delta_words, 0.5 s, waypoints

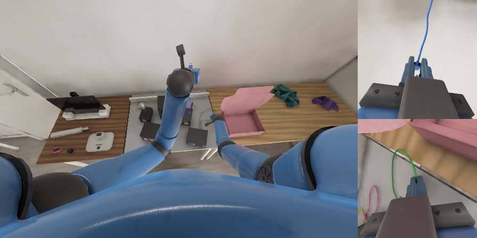R 311 935 540, 9 80 59, 64 40 -65, 3. L 50 363 445, 20 51 84, -98 12 17, 16. Base. Camera 973, 0 87 49, 100 0 0

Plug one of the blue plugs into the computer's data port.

R right 0 close 3 L right 0 close 16 B500500500
